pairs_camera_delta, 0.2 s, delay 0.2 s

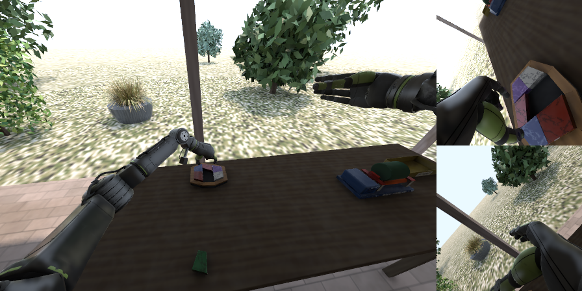R 259 -159 373, -85 -17 50, 52 -42 74, 96, tips 15 -12 123, 21 106 124, 4 106 125, -13 107 122, -28 104 102. L -58 87 745, -3 61 80, -100 6 -8, 43, tips 15 -7 125, 15 -87 125, 7 -43 74, -10 -41 66, -21 -40 59. Base. Camera 566, 0 -82 -58

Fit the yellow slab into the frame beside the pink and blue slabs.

R: position x=+0 y=+0 z=+0 rotation rx=+0.1 ry=+0.0 rz=+0.0 | L: position x=-37 y=-3 z=-6 rotation rx=+0.8 ry=-11.9 rz=-8.3 grip=+1 thumb thumb_x=+0 thumb_y=+1 thumb_z=+0 index index_x=+0 index_y=+0 index_z=+0 middle middle_x=+0 middle_y=+0 middle_z=-1 ring ring_x=+0 ring_y=+0 ring_z=+0 little little_x=+0 little_y=+0 little_z=-1 | base forward=+0 left=+0 turn_left=+0.0
